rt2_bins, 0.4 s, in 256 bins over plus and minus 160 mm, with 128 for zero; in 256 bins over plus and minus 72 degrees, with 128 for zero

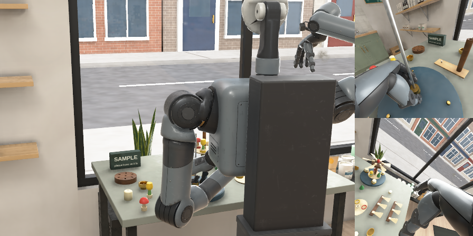R 492 -324 454, 0 0 -100, 100 0 0, 96, tips 17 -13 122, 29 106 123, 6 107 125, -18 107 121. L 429 111 44, 42 -7 -91, -17 -99 0, 33, tips 17 -22 124, 26 -71 124, 6 -71 124, -13 -40 67. Base. Camera -1096 447 670, 96 -17 -24, -17 -98 1

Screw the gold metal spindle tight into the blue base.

0 128 128 128 128 128 128 0 128 128 128 128 128 128 128 128 128 128 128 128 128 128 128 128 128 128 188 128 124 128 128 131 128 128 132 128 128 128 128 128 128 128
